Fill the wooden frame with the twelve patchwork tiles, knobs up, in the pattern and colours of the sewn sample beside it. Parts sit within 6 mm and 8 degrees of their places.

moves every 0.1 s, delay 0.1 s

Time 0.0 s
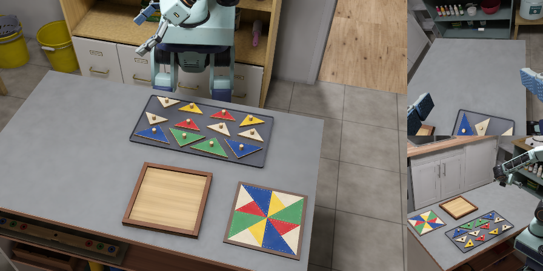C549 R450686510424564491487498599138e486590586

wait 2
R502501500499500499500
R504502499498501498500
R506504499497502497500
R508505499496503495500
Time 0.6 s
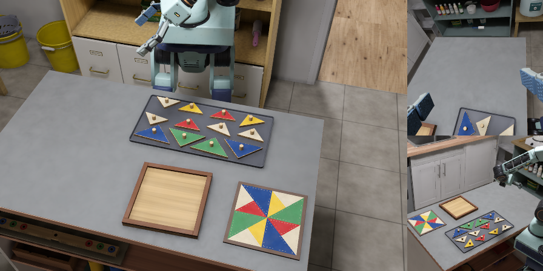C549 R451687510425566491488501599138e486590586

R511506498495504494500
R513507498494505493500
R516509497492506491500
R519510497491507490500
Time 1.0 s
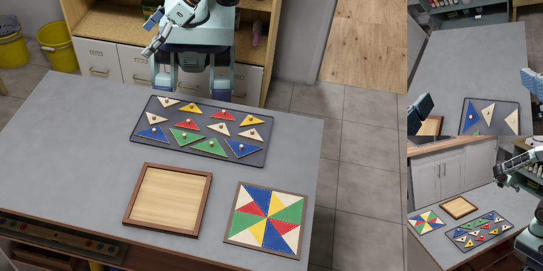C549 R457690509432573490497511599138e486590587

R522510497491508488500e494500503
R526510495490509487500e493500503
R529510495490510485500e495500503
R532510495489511484500e495500504
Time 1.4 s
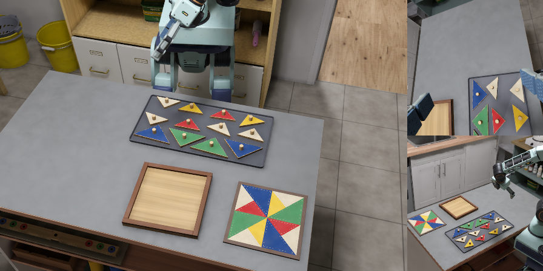C549 R466694507443581487511524597138e485591588

R535509493489512483500e494500504
R538508493489514481500e494500503
R541505492489516479500e493500504
R544503492490517478500e492501504
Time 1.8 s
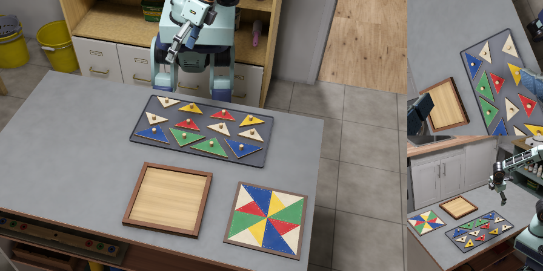C549 R485698504466592481543533584138e482590589

R548501492491518476500e491501502
R553498491492521474500e491501502
R557494490493523471500e491501501
R563491489494525468500e490500500
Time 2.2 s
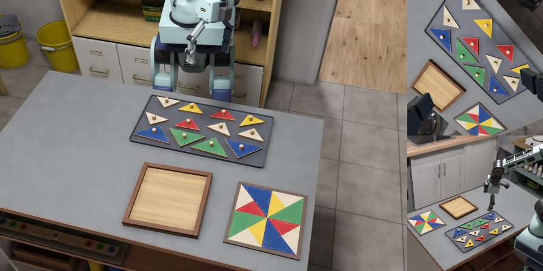C549 R505698501491597476573523564138e479591590

R568487489497528465500e492500498
R567483489500528465500e496500496
R563481488502527466500e499500496
R557480488503527468500
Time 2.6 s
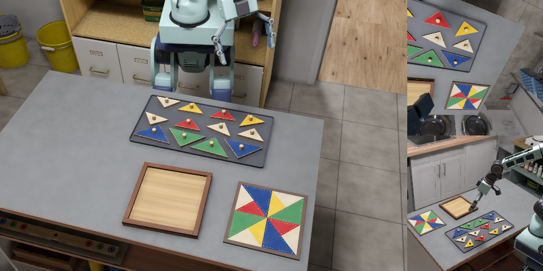C549 R534692496527591468595481526138e477591588

R551480486504527469500
R545480485505527471500
R538481482507528472500
R531483481508529472500
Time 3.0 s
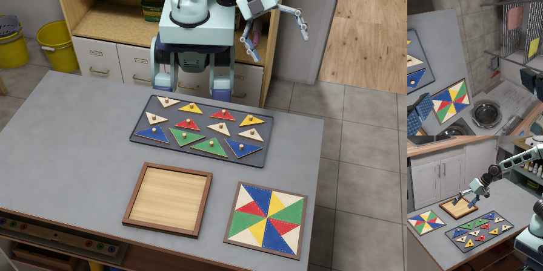C549 R555683489549576458579441484138e479591586

R524486480508530473500
R515489479509531475500
R508493479510532476500
R501497480511534476500
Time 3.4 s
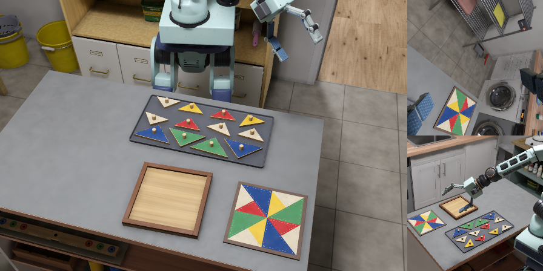C549 R565678479552563443534423446138e484591583

R495503484512534478500
R489508487512535480500
R482513490513536481500
R478519495514537481500
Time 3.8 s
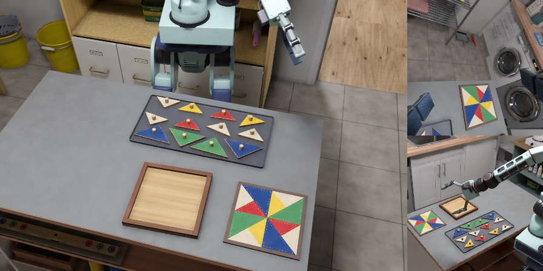C549 R560681472534561428467436430138e490591581

R475523499514539483500
R474523501513539486500
R479518501510532490500e512502487
R485509497506523495500e507502485
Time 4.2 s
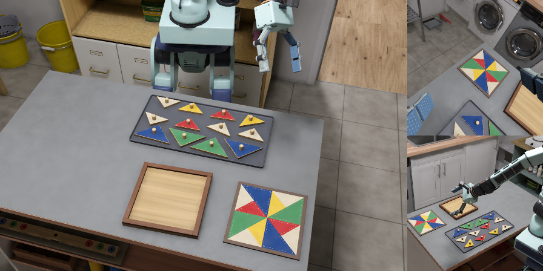C549 R551689472510568428425457449138e496591578

R487503494504519496500e504503485
R493500494503514497500e502503487
R495497494502511498500e501502488
R495497494502511498500e499502487
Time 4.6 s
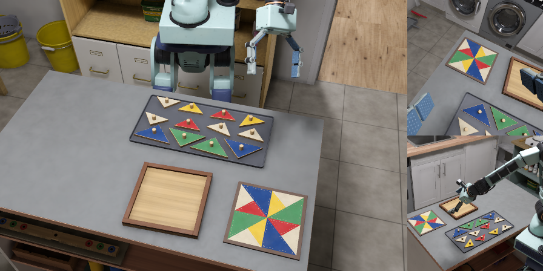C549 R546690469494572431411465470138e498593571

R494497495502511497500e497502488
R493497496502511496500e495502489
R494496497502510496500e494502489
R494495498503510496500e493502489
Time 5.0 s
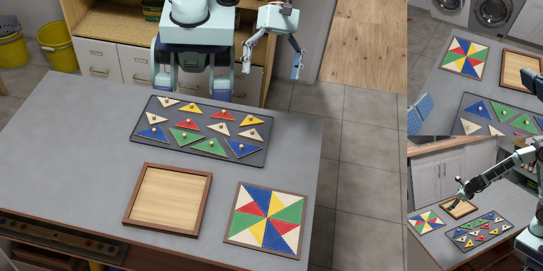C549 R543689468488575435406470483138e497593567

R494495499503510496500e492502489
R494493499502510495500e491501490
R494493500502510495500e491501491
R494492500503509495500e490502492
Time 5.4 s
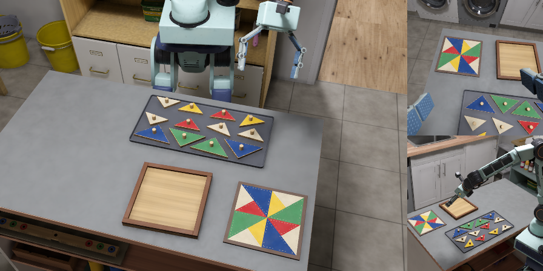C549 R541686467483578440403477497138e493594563

R494491500503509495500e489502493
R493491501503508495500e489502494
R494490502502508495500e489501495
R494489502502508496500e490501495
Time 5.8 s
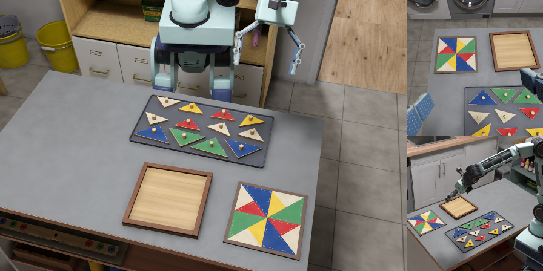C549 R538682468482582446402485509138e488595560

R494489502502507496500e490501496
R494490502502506496500e489502497
R494489502502506496500e489502497
R494489502502506496500e490501498
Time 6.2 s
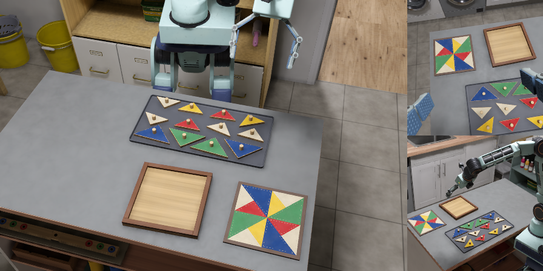C549 R535677469482585450402490519138e484595558

R495489502502506496500e491501499
R495490502501505496500e491501499
R495491502501504497500e492501499
R496491502501504497500e493500499
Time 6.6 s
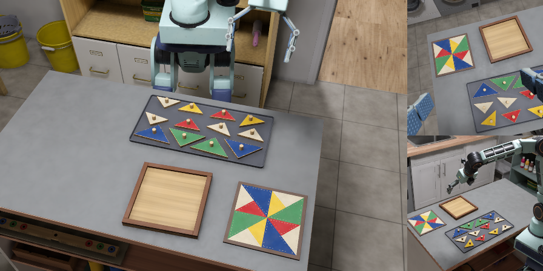C549 R533672470483587454404496528138e478596558

R496493502501503498500e494500499
R496494502501503498500e495501500
R497494501e496501500
R498495501500502499500e497500500
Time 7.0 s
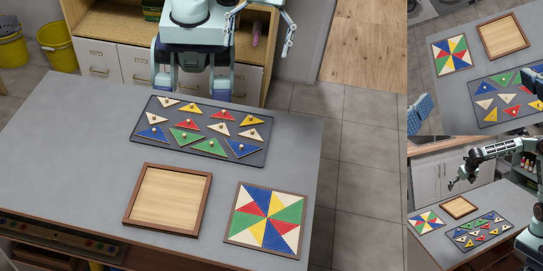C549 R531669470484588455405499532138e476596558

R499497501
R499498501
hold
hold
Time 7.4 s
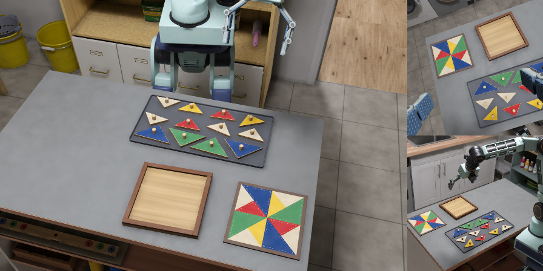C549 R531668471484588455406500533138e476596558

hold
R500501500
R500505500e499506498
R500509500e499511498
R500513499e500515499
R500517499e500518500
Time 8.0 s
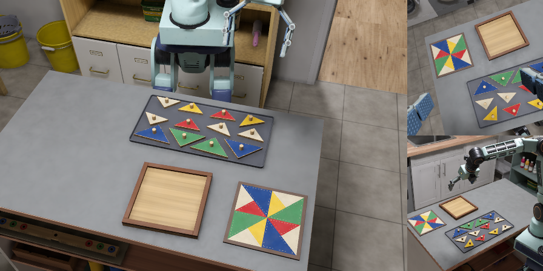C549 R531670471484588456406500533138e475598558

R500522500e500521500
R500524500e500521500
R500526500e500521499
R500523500e500520499
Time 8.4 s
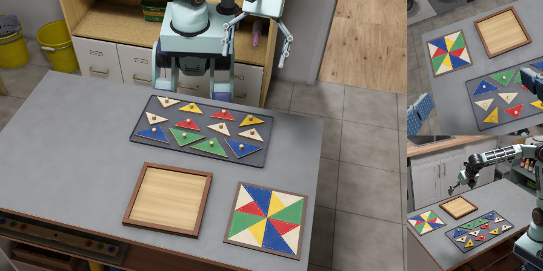C549 R531679471484588456406500533138e475607558

R500520500e500520500
R500519500e500520500
R500520500e500520500
R500519500e500520500
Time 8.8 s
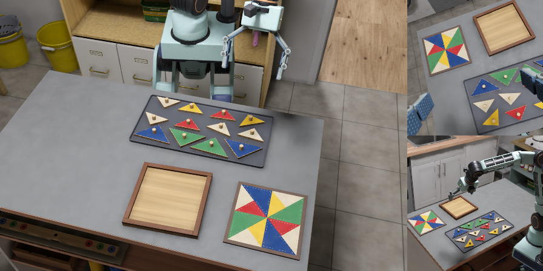C549 R531689471484588455406500533138e475616558

R500520501e500520500
R500520500e500520500
R500521500e500520500
R500520500e500520500
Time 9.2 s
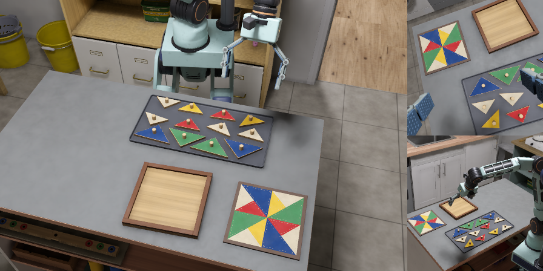C549 R531698471484588455406500533138e475624558

R500519500e500520500
R500520500e500520500
R500520500e500520500
R500520500e500520500
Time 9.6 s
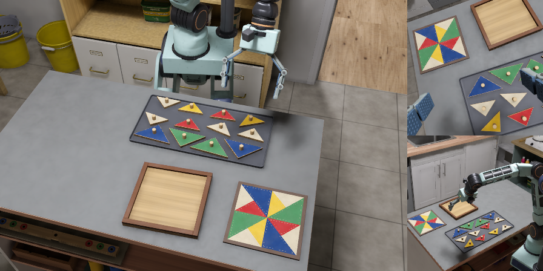C549 R531707471484588455406500533138e475633558

R500519500e500520500
R500519500e500520500
R500519500e500520500
R500519500e500520500
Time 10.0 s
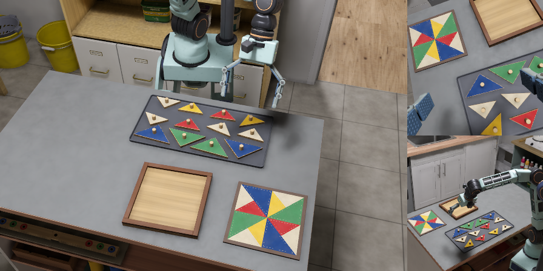C549 R531717471484588455406500533138e475644558

R500520500e500520500
R500520500e500520500
R500520500e500520500
R501520500e500520500
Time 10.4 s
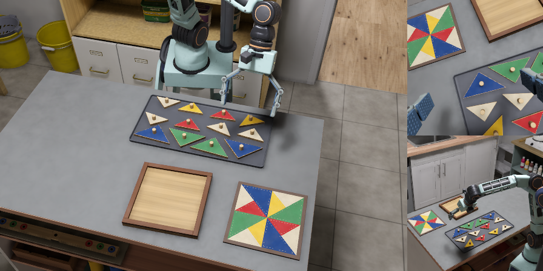C549 R531724471484588455406500533138e475651558

R500520500e500520500
R500517500e500520501
R500513500e500519501
R500508500e500513501
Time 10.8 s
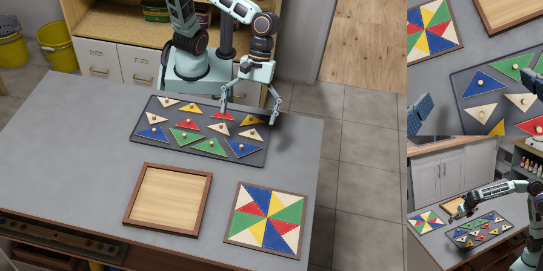C549 R531733471484588455406500533138e475660558

R500504500e500505500
Re500501500
hold
hold
R499504500501500500460
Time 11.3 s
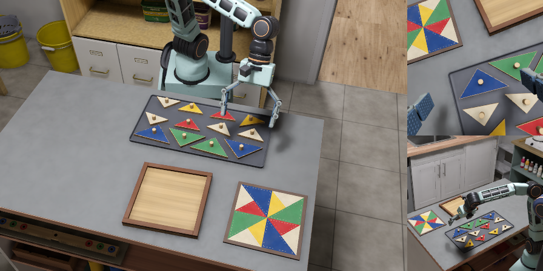C549 R531735471484588455406500533138e475664558

R499508499501500499460
R497518497500501499460
R496527495500501500460
R496532495500500500460
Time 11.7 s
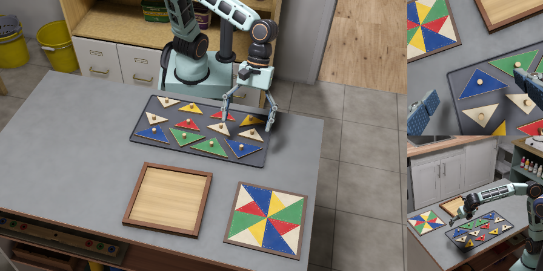C549 R530739470485589456406500534116e475664557

R496530495500500500460
R497521497500500500460
R499511498500500499460
R500504500500500499471
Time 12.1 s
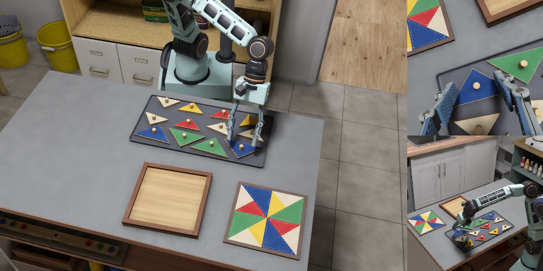C549 R529751468484589456406500534058e474666552

R499501500500500500500
hold
R500500500
R500501500
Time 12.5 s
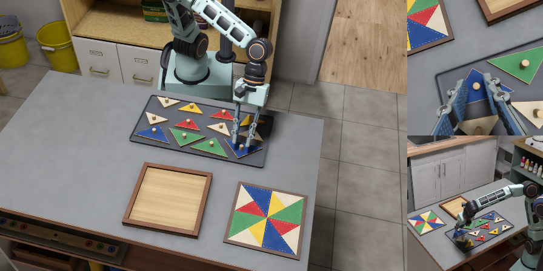C549 R529752468485589456406500534029e474666552

R500506500
R501512500
R501513500
R500511500500500500471
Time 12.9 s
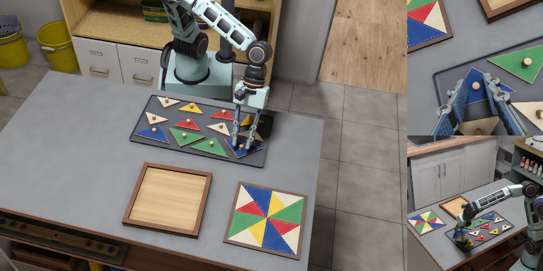C549 R529755468485589456406500534029e474666551

R500507500
R500503500
R500501500
hold
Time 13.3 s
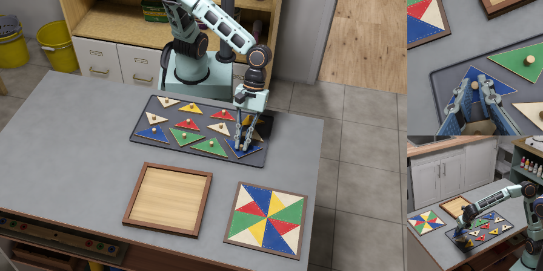C549 R529758468485589456406500534012e474667550

hold
R500497500
R500493500
R500487500
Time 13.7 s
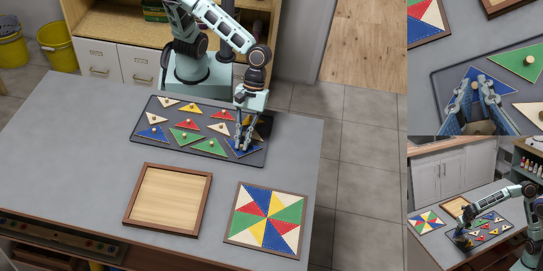C549 R529757468485589456406500534011e474667550

R499483499
R495481496500497500500
R491481490500494500500e489499505
R484484483500490500500e481502501
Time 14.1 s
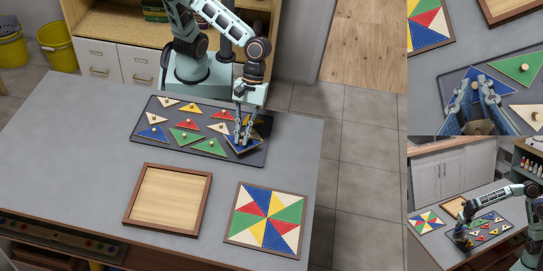C549 R527749467486589456405500531011e474666553

R478489476500486501500e475506498
R474494473500484500500e470510494
R473498471499483500500e466514491
R472499470499482500500e465518488
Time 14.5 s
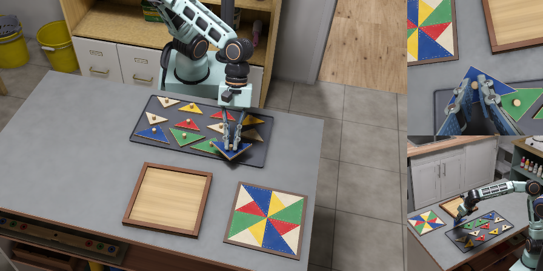C549 R518745456496589454400500510011e463668552

R473500470500482500500
R472501470500482500500
R473501470499482500500
R473501470499482501500
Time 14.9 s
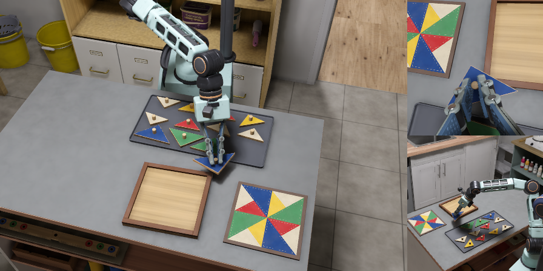C549 R506745443509589455402501482011e448678545

R474504471500483501500
R474508472500483500500
R476510475499484500500
R482511481499488500500
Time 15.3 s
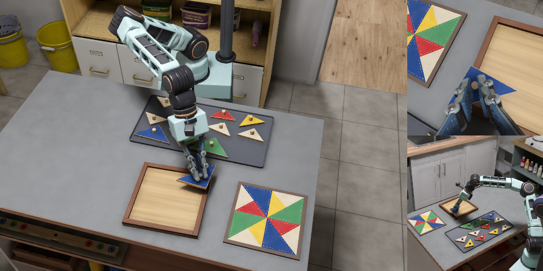C549 R494747430521589459410501457011e438691536

R489511487499493501500
R495509494499497501500
R498506499
R499503500500500500500
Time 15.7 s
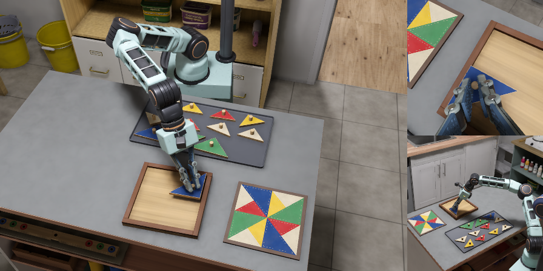C549 R490752425525588460415500448011e434699531

hold
hold
hold
R501500500
R501502500
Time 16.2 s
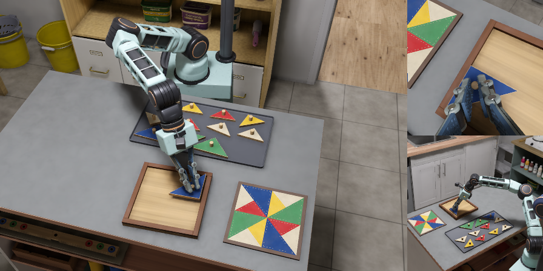C549 R490752425525588460415500448011e434699531

R501504500
R501506500
R501507500
R501506500501500500500
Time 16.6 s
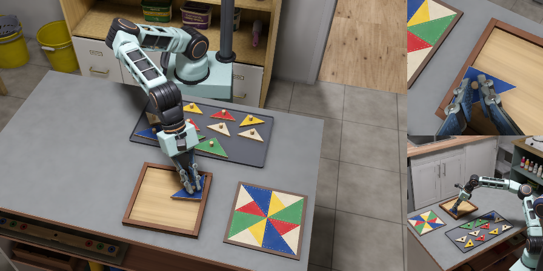C549 R491754425525588460415500448011e434700531

R501504500
hold
R501503500
hold
R502503500500499500500
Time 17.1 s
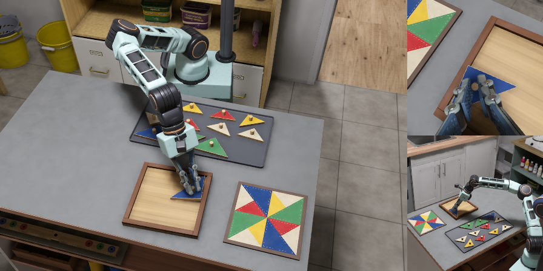C549 R490755425525588461414501448011e434700531

hold
hold
R502500500
R502497500
R502493500
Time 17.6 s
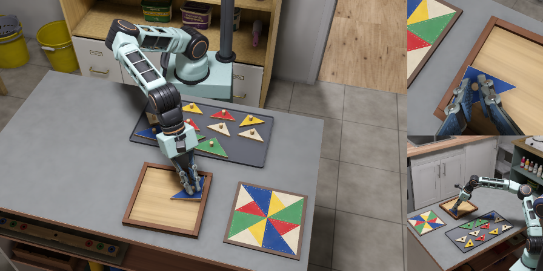C549 R490755425525588461415501448011e434700531

R501491501500501500500
R500494500503503502500
R500498498507505504500
R501500498509506505500
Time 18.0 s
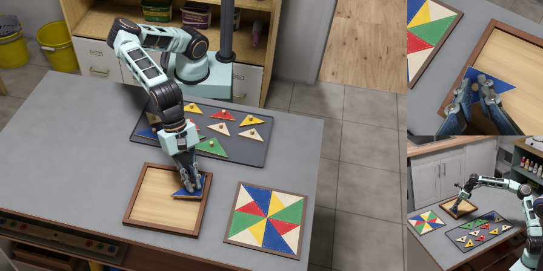C549 R491752425522590463413501450011e439699528

R501500498508506506500
R500500499
hold
hold
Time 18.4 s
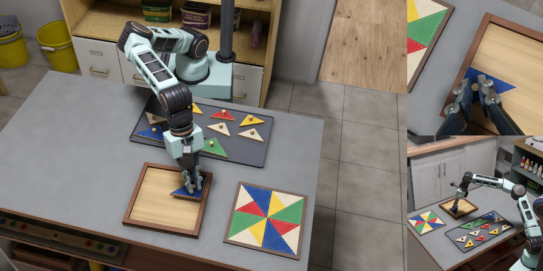C549 R491752424514594471410500456011e445698524

hold
R500501500501500500500
R500502500
R500504500
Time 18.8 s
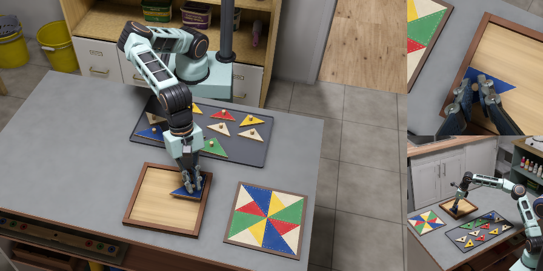C549 R491752424514595471410500456011e445698524

R500506500
R501507500
R502506500
R501504500
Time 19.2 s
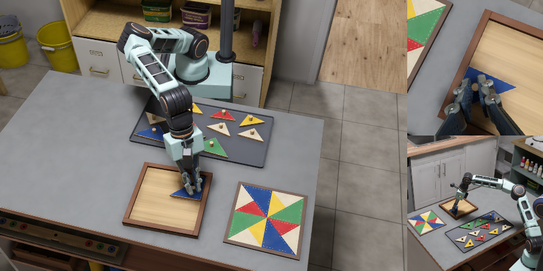C549 R491755424514595471410500456011e445699524

hold
hold
R500501500500500500510
R500501500500500500508
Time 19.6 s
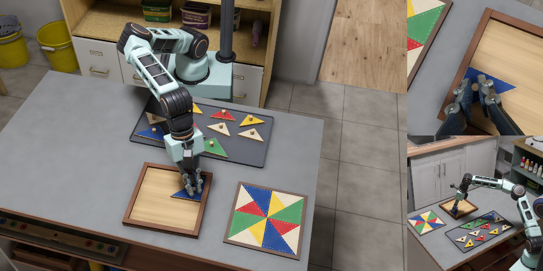C549 R491756424515595471410500456011e444699524

hold
hold
R500499500
R500496500
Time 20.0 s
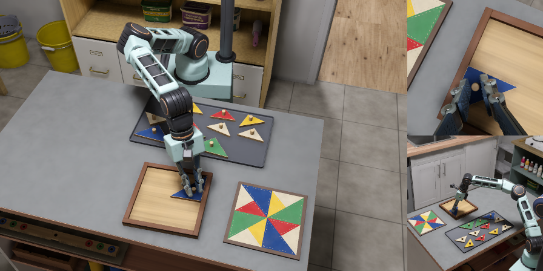C549 R491756424515595471410500456020e444699524

R500491500500500500510
R500488501
R499485504
R496484510499500500500
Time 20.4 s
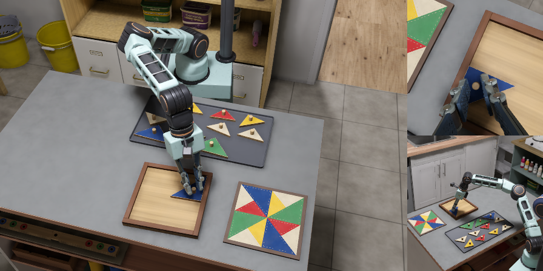C549 R491752425515595471410500456030e445697524

R490486521499501499500
R484488533499501499500
R481492540499501499500
R479496545498502499500e470487547
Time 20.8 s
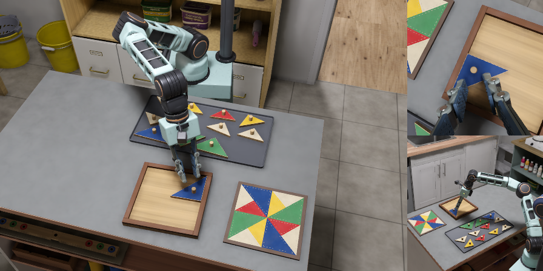C549 R486746436515594469410500457030e437690538

R478499547
R478500547499501499500
R479500546499502499500
R479500547499502498500
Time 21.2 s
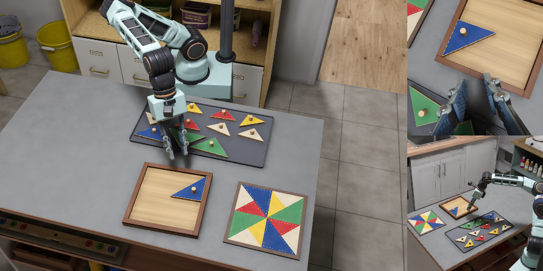C549 R478745453515593466409500459030e428687555

R478500547
R478500546500501499500
R479501546499502499500
R479502547499502499500
